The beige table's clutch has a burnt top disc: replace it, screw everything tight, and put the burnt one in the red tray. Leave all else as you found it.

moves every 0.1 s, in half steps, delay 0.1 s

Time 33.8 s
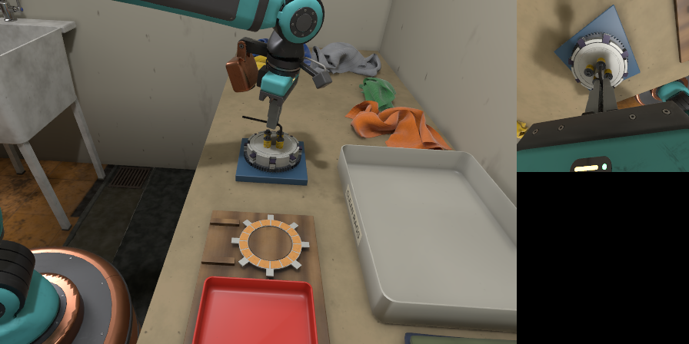C537 R510587409490599509465505406004

hold
R498492501499506498500
R499484503499518498500
R503480508499550498500
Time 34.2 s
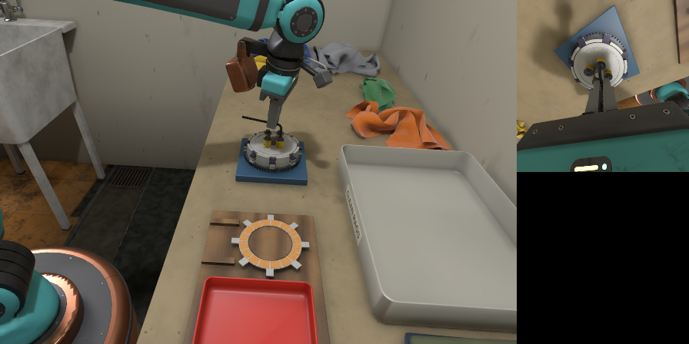C537 R510587409491599508465505407004

R507480512502586499500
R510486517502614499500
R511490519502628499500
R512492519500632500500
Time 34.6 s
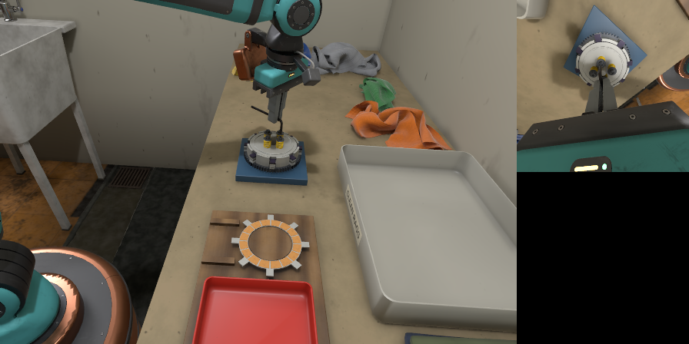C537 R512584412497599512419505442004

R513494516500632500500
R515496511500632500500
R515498506500632498500
R514498500500632498500
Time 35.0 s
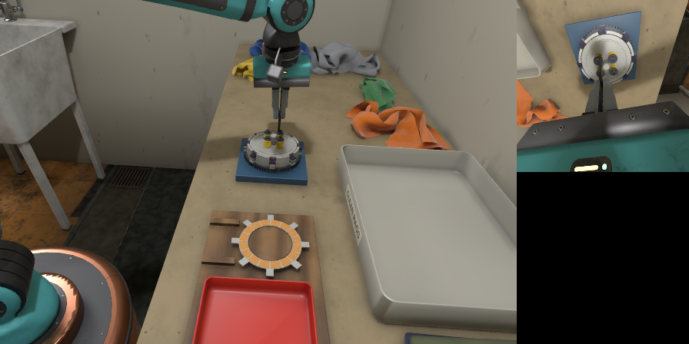C537 R514584414505599511400504506004

R512496498500632498500
R509496495500630500500
R505496490502630499500
R503498486500630500500
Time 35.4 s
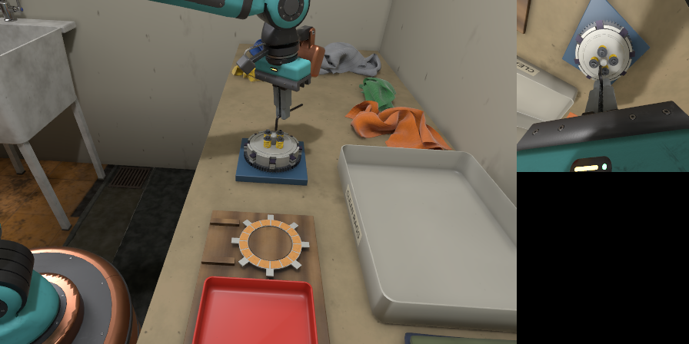C537 R516584414511599504433505574004

R499498484498632499500
R494498486498632499500
R490498485498634499500
R485498485500634500500
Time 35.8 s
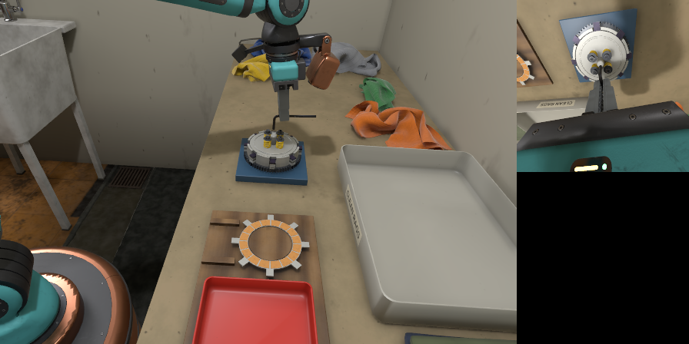C537 R516584412511599495503505600004

R480498487500636500500
R476498487500636500500
R472498491498638501500
R468498497499642501500
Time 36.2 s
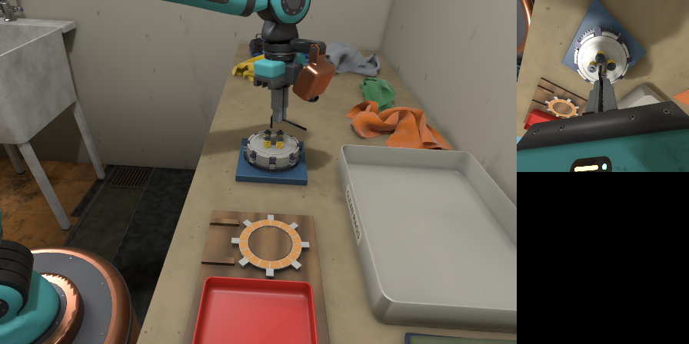C537 R513584409504599489574504567004

R467500501499644502500
R465502504500644500500
R468504507500644500500
R470506510500642500500
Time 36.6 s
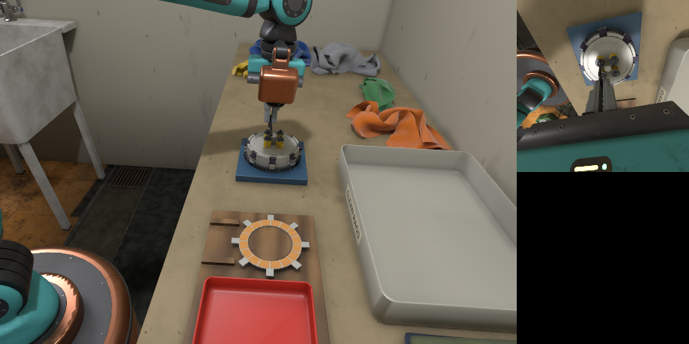C537 R508584410494599489599505490004

R479506508500610502500
R489504505501564502500
hold
R497498500500506500500
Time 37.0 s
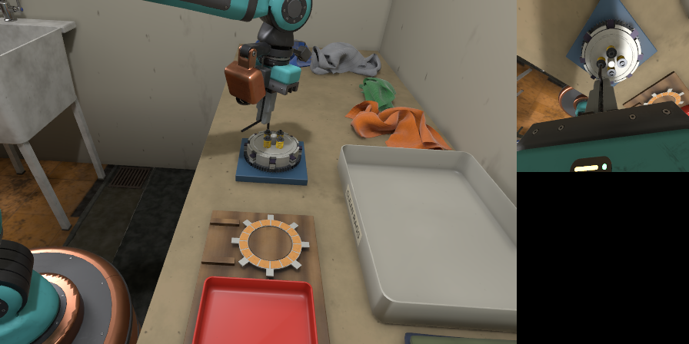C537 R505586411489599494577505437004

hold
hold
R500500500500496500500
R502504499500492500500
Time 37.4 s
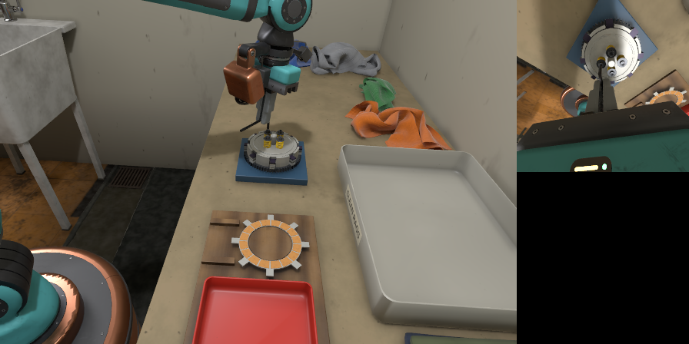C537 R505586411489599494576505436004

R502506499500488500500
R500506497500484500500
R500504497500482500500
R500504497500480500500
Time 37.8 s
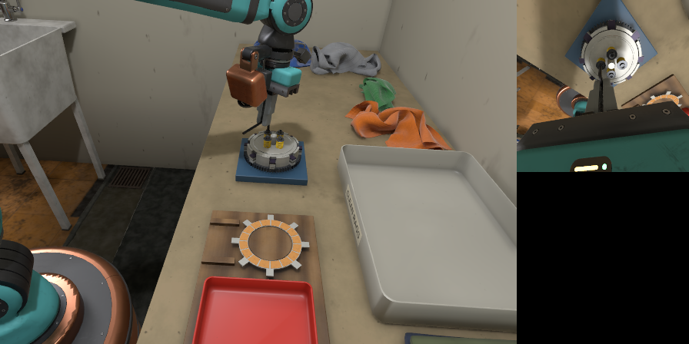C537 R505587411489599494581505441004

R503502498500472500500
R505500497500462500500
R509498495502444499500
R512498496502428499500
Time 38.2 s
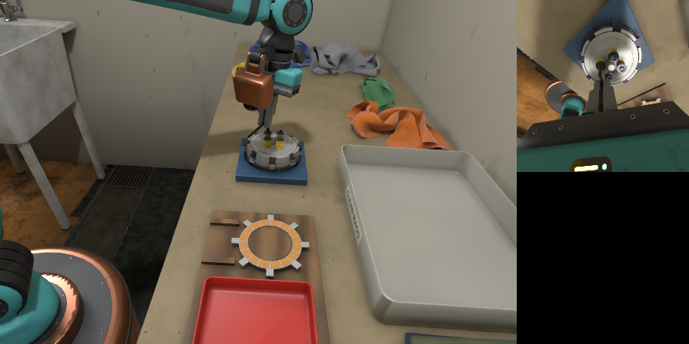C537 R506587410490599491591505459004

R515498495501406497500
R518498498499390498500
R521498502502374498500
R522498506502364500500
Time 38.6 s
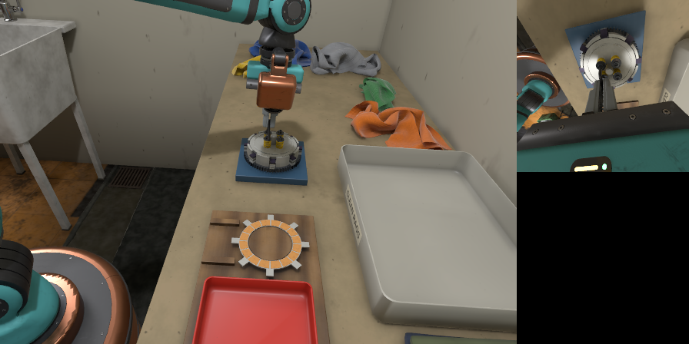C537 R509587410496599488600505508004

R520498512502360500500
R517498516500360500500
R514498519501362498500
R510498521501362499500
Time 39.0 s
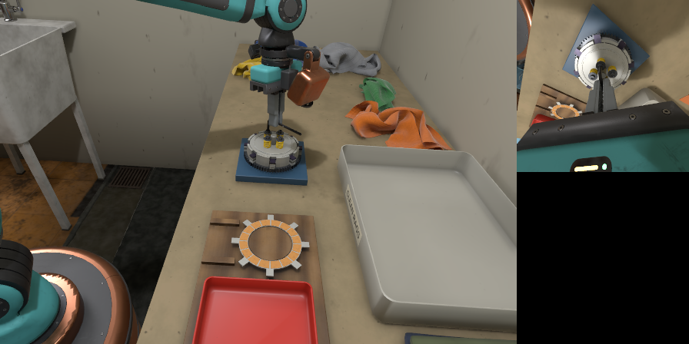C537 R513587412507599489554506584004

R505498523503364501500
R501498523502366499500
R494498523500368500500
R489498522500368500500
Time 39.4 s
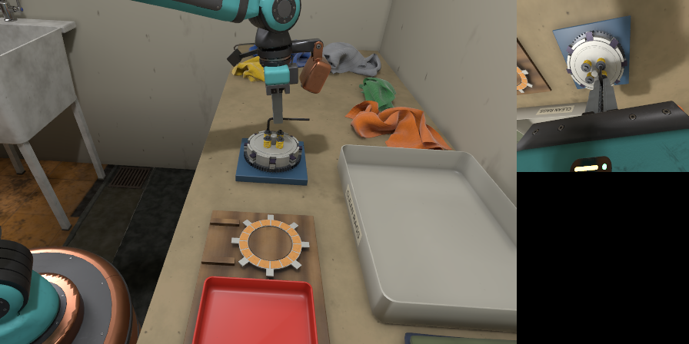C537 R513587416513599497478505597004

R485498519500368500500
R484498517501368503500
R481498513500368503500
R479498510500368503500
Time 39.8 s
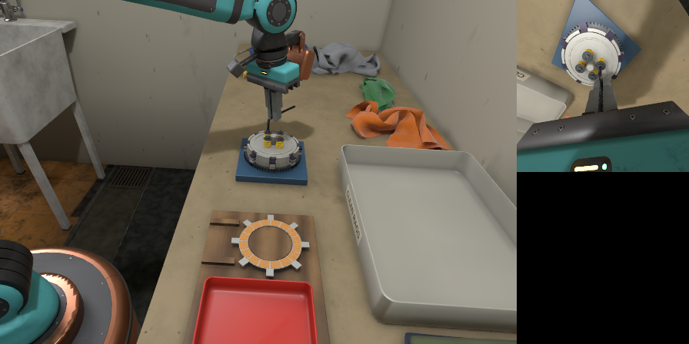C537 R511587419511599507416505554004

R476498506500368500500
R475498502502368499500
R475498497500368500500
R476498492500368500500
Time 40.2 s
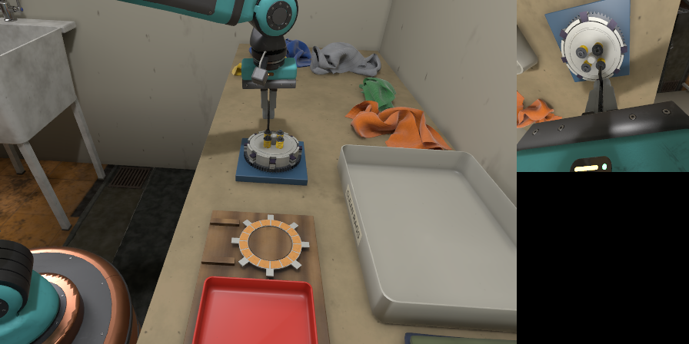C537 R508587420504599512401505490004

R478498487500366500500
R479498483500364500500
R483498479500362500500
R487498482499390499500
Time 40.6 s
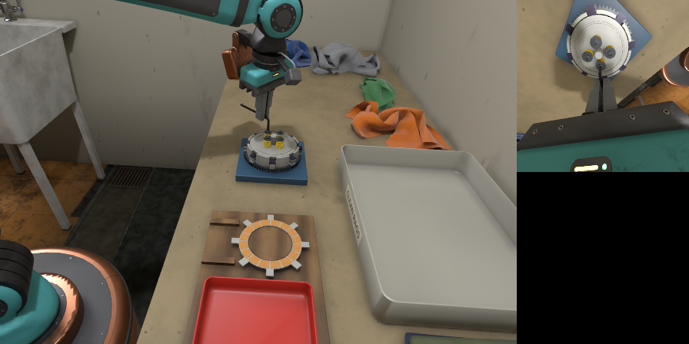C537 R504587418494599512437505422004

R495498489498432501500
hold
R499498498
hold
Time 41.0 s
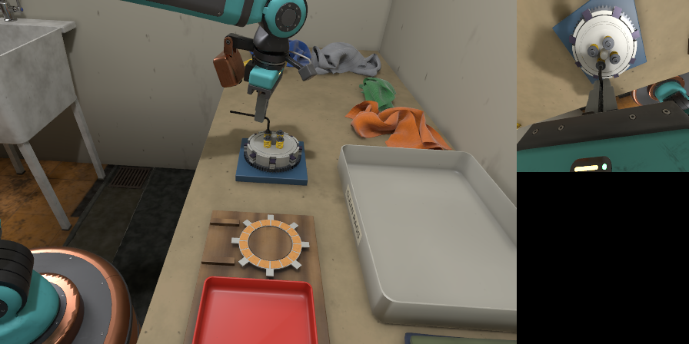C537 R503587416489599507472504404004

hold
R498492501501506498500
R498482499501512498500
R497464488501518498500
R492450473504524499500
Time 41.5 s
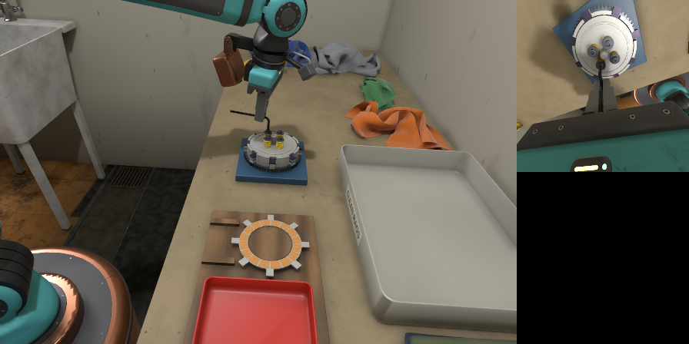C537 R503587417490599508470505405004

R483460438508534497500
R473478408509544496500
R467498381510552493500
R465504374511556492500
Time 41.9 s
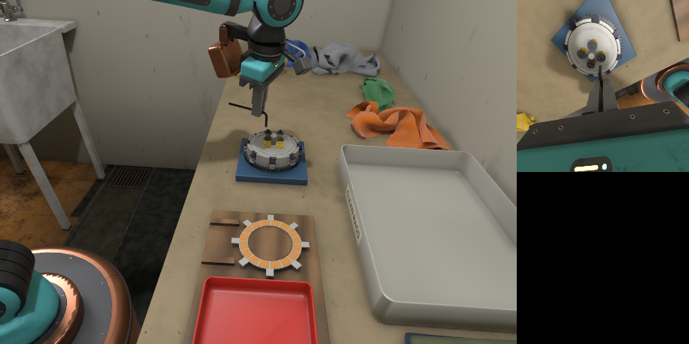C537 R501580408493599513453509412004

R465506371510558489500
R465506368507558490500
R467506368506558489500
R468508367507558490500
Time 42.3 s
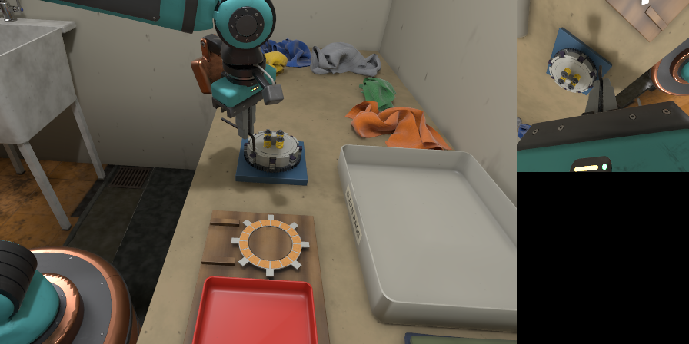C537 R496581387504598520428517433004

R468506366506558489500
R469508365505558489500
R470512366502558488500
R471520370502556486500
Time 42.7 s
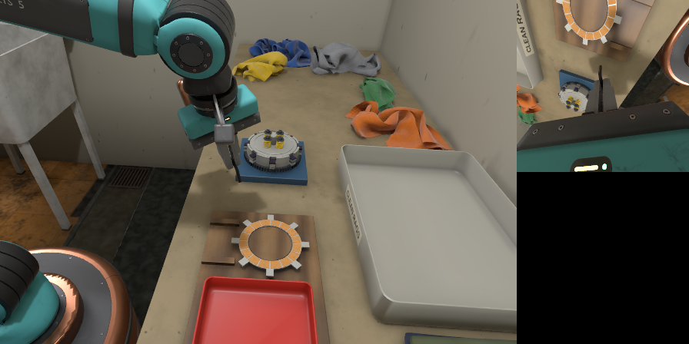C537 R490583364517596521411524462004

R475540391500552487500
R483558418500546490500
R492566450499538492500
R498560474499528494500
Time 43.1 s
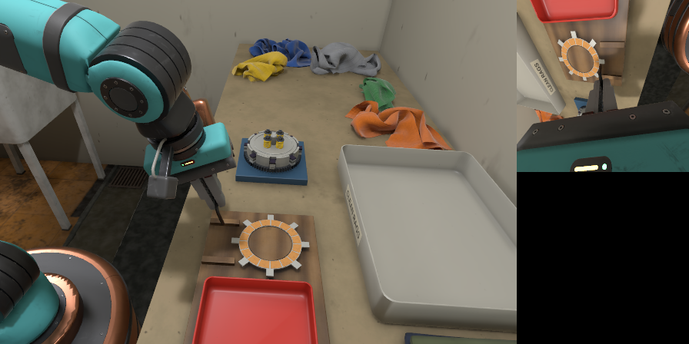C537 R486589345530594515405531491004

R498538490498518496500
hold
R498502500
hold
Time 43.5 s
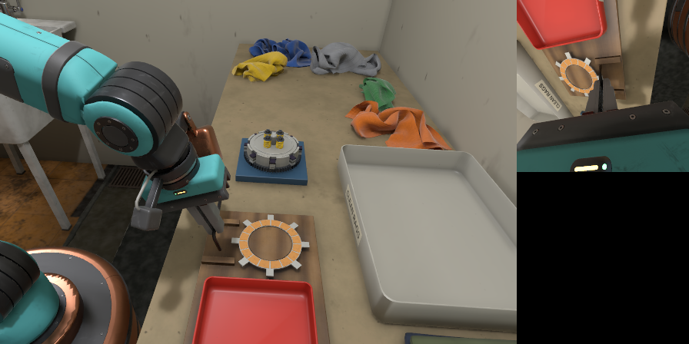C537 R486597341534594510406534504004

hold
R498514500500500498508
R498528500
R498536500
R498528500
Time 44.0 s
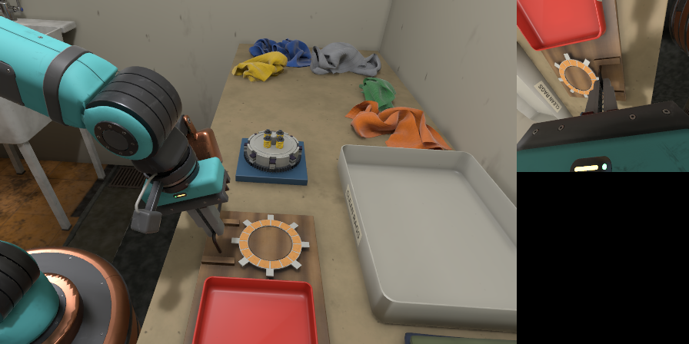C537 R486599341535593510406534504004

R494520500
R490516500
R486512501
R486514501
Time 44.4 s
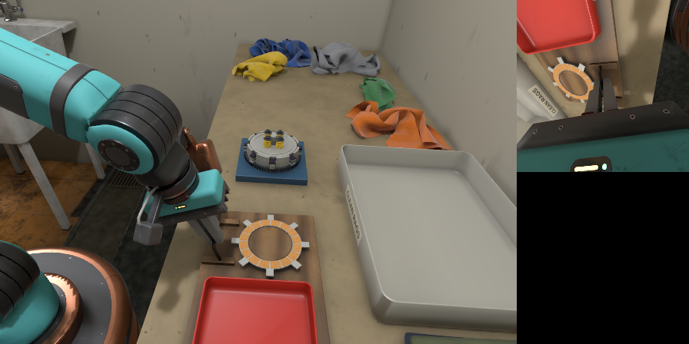C537 R486604342535593510406535504004

R488518500
R492520500500500502508
R492520500
R494520500
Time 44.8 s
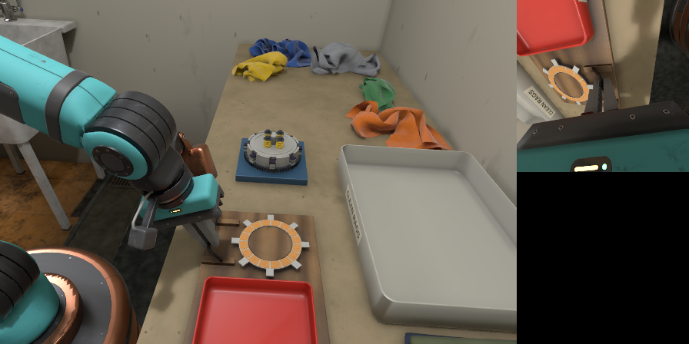C537 R484606342535593510406535504005

R494518498
R496514498
R496510500
R498504500500500500510
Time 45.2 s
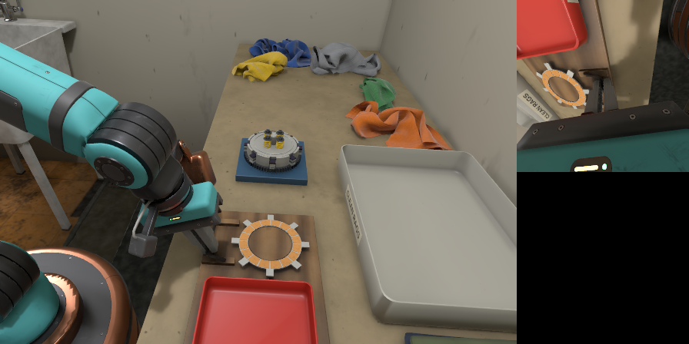C537 R483610342534593510406534504005

R498502500500500500504
hold
hold
R498498500
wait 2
R488470496500512500500
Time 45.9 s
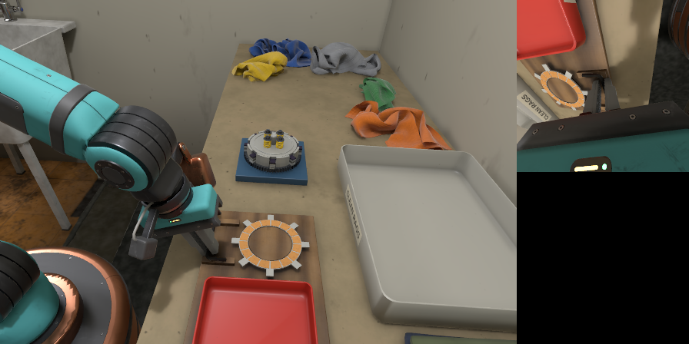C537 R483610342534593510406534504009

R480444493498528502505
R474424491498554504500
R473424493499572506500
R477430498501586508500
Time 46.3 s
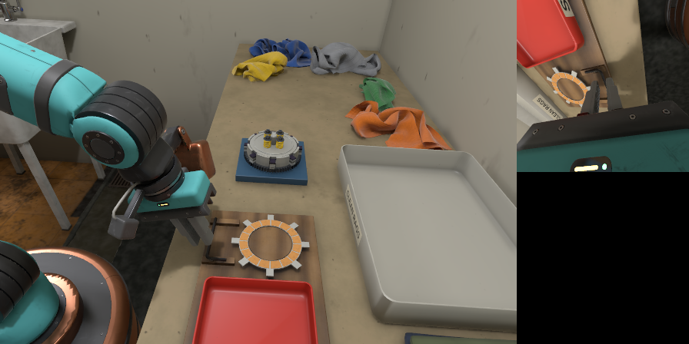C537 R480600340534594501409532527014

R487440512502590508500
R499450529503594507500
R509458541502594508500
R516468554504598507500
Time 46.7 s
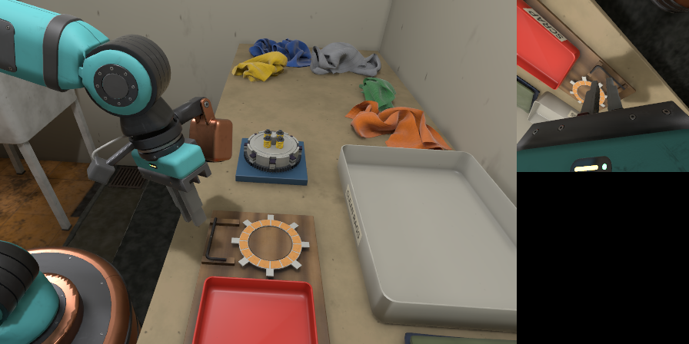C537 R478592343527596488430528566014

R521478563504604507500
R526488572508610506500
R531492578509616504500
R533492583511620504500
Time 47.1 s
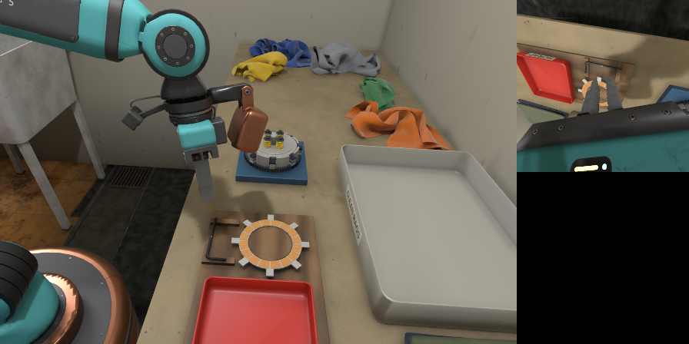C537 R482589354512597479479523595014

R537492589512626502500
R537492594512632499500
R539492598512636497500
R541492600511636495500
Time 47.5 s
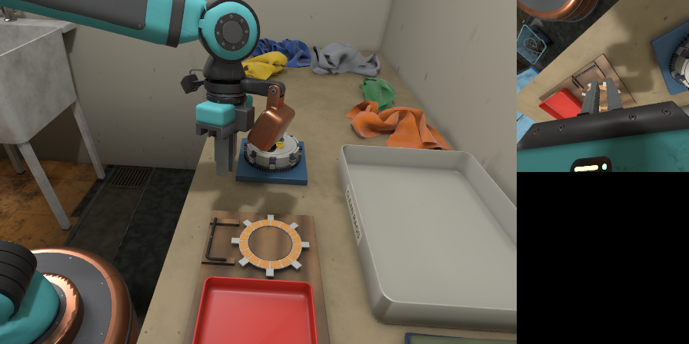C537 R490588371495598483558516580014

R544492599510636493500
R545492599510636493500
R546492598508636491500
R546492597506634489500
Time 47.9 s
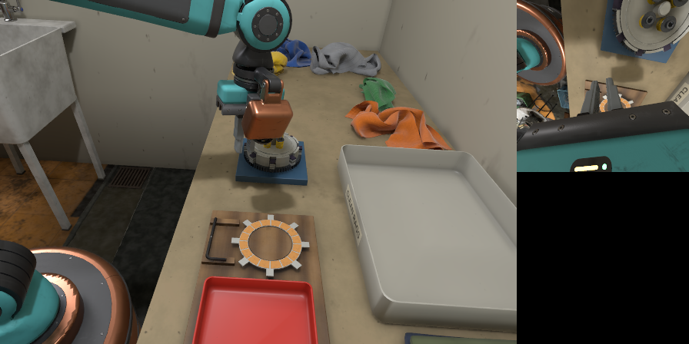C537 R496587386491599493596511524014

R547492594504630488500
R544496590501626488500
R540504579499620488500
R531520559498604490500
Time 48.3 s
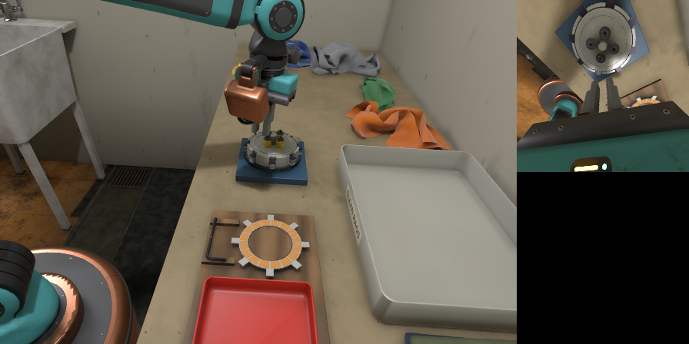C537 R504586402496600500587504451014

R518528534497580492500
R508524514499548496500
hold
hold
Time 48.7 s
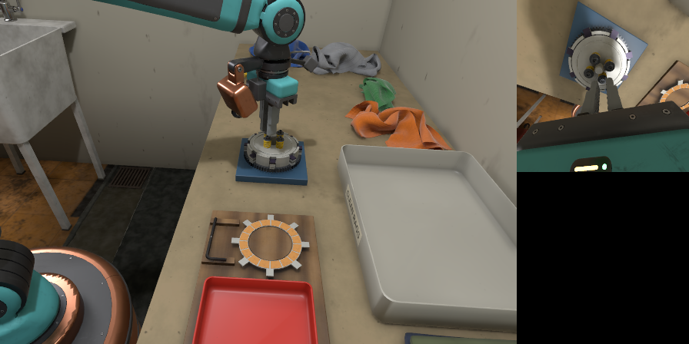C537 R508590408500600499558500418014

hold
R498504499
R498510499
R498512499
R498512499
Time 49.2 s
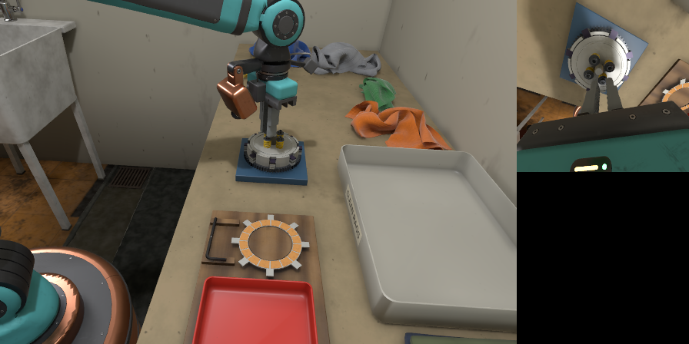C537 R508592408500600500557500418014

R497508501
R497506501500494500486
R497502501500456500500
R498500499500412500500
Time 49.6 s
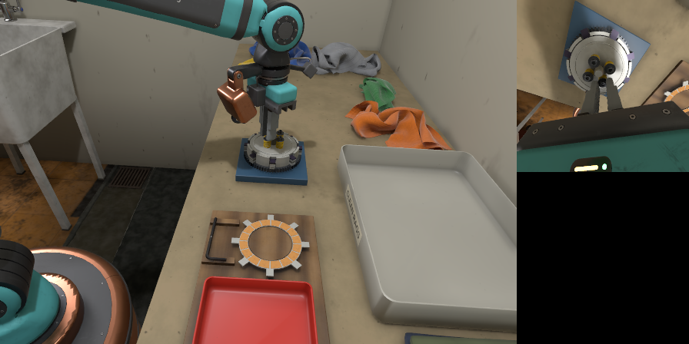C537 R508593408500600500558500418008

R498500499500378500500
R499500499500366500500
R497500499500362500500
R497500499500360500500
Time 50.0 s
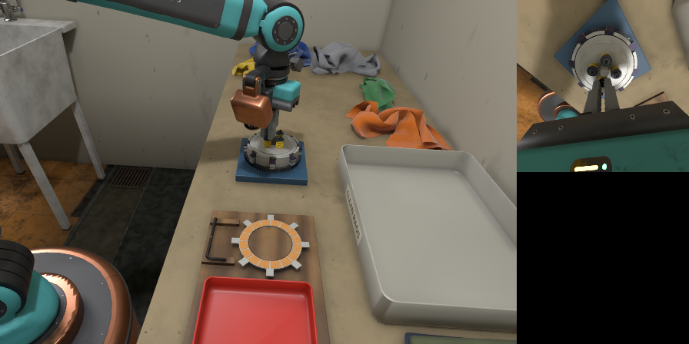C537 R508593408500600500596500473008

R498500498500360500500
R498500500500360500500
R498500500500362500500
R498500499500360500500
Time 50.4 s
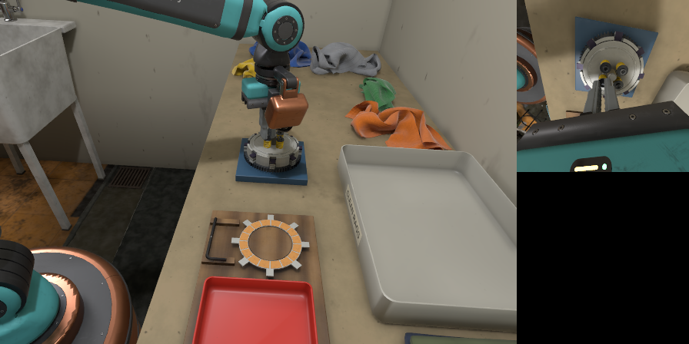C537 R508593408500600500591500542008

R498500499500360500500
R499500499500360500500
R499500498502362499500
R500500500502362499500
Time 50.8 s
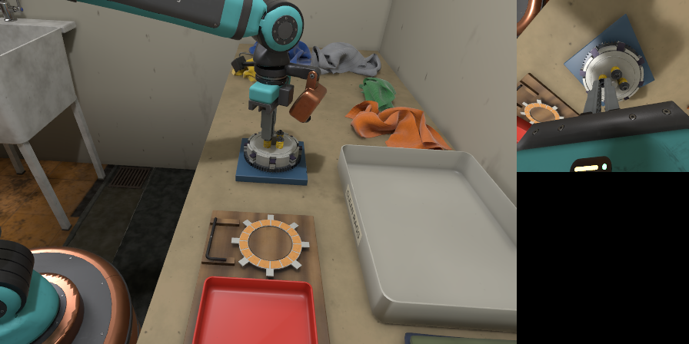C537 R508593408500600499532501595008

R500500500502362500500
R500500500500360500500
R500500500500360500500
R500500500500360500500
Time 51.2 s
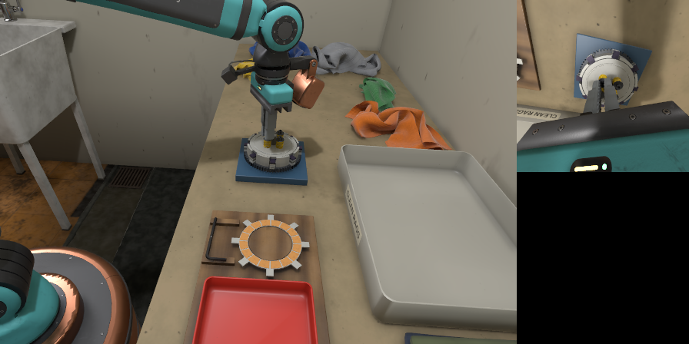C537 R508593408500600500453500589008

R500500500500360500500
R500500500500360500500
R498500501500360500500
R498500501502362499500
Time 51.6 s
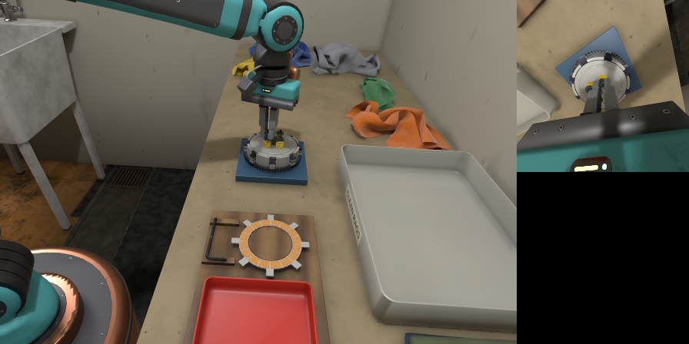C537 R508593408500600500404500527008

R498500500502362500500
R498500500500362500500
R498500499500360500500
R497500501500360500500
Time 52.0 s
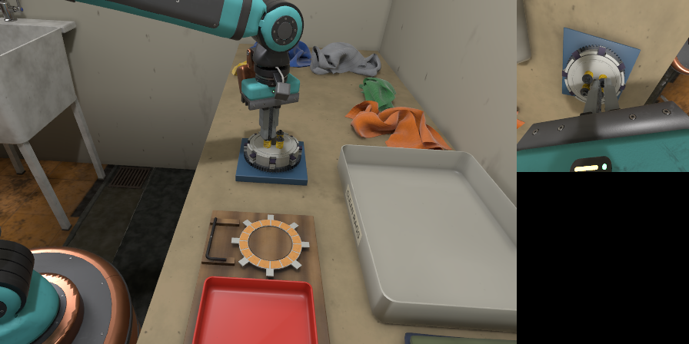C537 R508593408500600500420500441008

R497500500500360500500
R497500500500360500500
R498500501500382500500
R498500500500424500500
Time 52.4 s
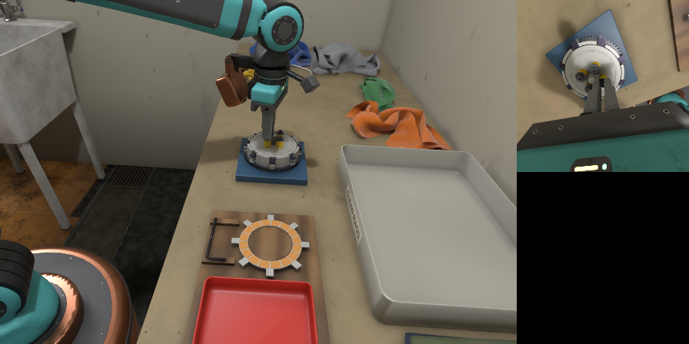C537 R508593408500600500478501402008

hold
hold
R498500500
hold
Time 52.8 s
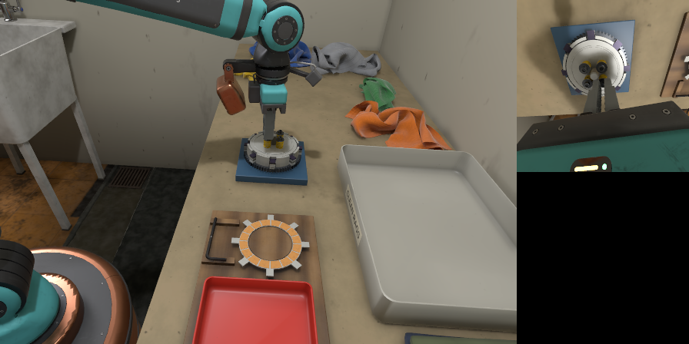C537 R508593408500600500511500401008

R498500500500504500510
R498500500500540500506
R498500500500584500500
R498498500500620500500
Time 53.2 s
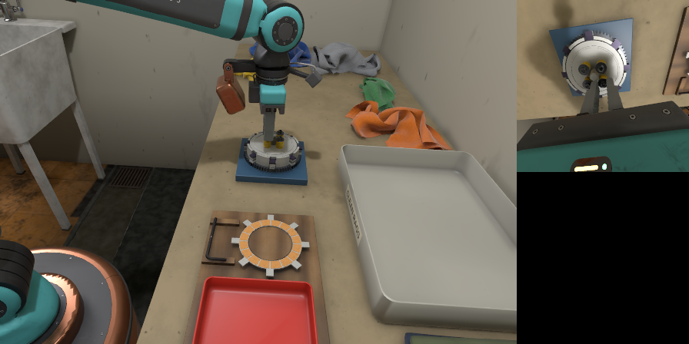C537 R508593408500600500500500400014

R498498498500634500500
R498498499500638500500
R497498499500638500500
R497498500500638500500
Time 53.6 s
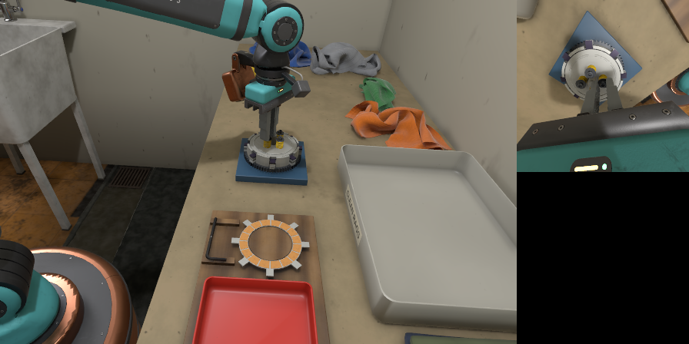C537 R508594408500600500430500429014

R498498499500638500500
R498498499500638500500
R498498499500638500500
R498498500500638500500
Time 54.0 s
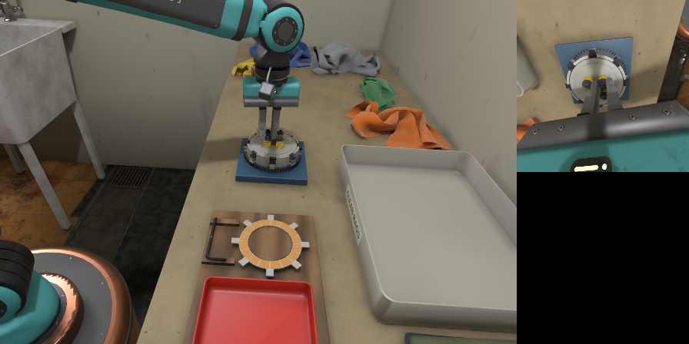C537 R508594408500600500400500501014

R498498500500638498500
R499496498499640498500
R497496499499640498500
R499496499500638500500
